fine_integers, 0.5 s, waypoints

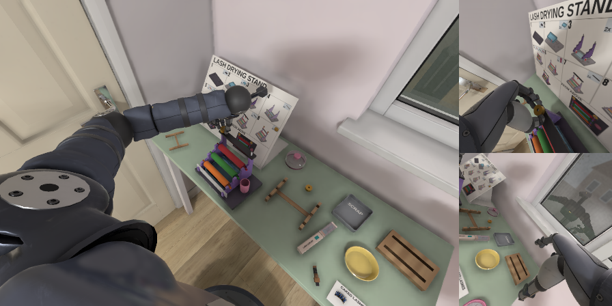R 378 -329 228, 32 12 -94, 88 32 34, 96, tips 15 -12 123, 24 105 125, 7 107 126, -10 40 66, -21 39 60. L 558 355 165, 1 -1 -100, -40 -92 0, 20, tips 16 -28 125, 24 -63 126, 6 -63 126, -10 -40 66, -21 -39 60. Base. Head 33 51. Camera 114 41 703, 52 34 -78, 54 -84 0
37797,-32926,22824,16707,23844,4218,9600,1535,-1209,12304,2407,10498,12458,662,10652,12561,-962,4014,6551,-2148,3903,5964,55764,35529,16491,30718,-6363,247,1970,1552,-2821,12477,2450,-6266,12626,648,-6315,12579,-976,-4015,6594,-2137,-3927,5960,0,0,0,5752,8984

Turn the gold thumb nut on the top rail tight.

37791,-32897,22843,16705,23841,4214,9600,1535,-1205,12304,2410,10592,12423,658,10669,12559,-963,4020,6536,-2092,3896,5918,55752,35604,16445,25603,-18248,222,130,1875,-6270,11017,2118,-4650,11932,556,-4788,11858,-973,-4014,6119,-2015,-3981,5496,5,2,-1,5725,8987
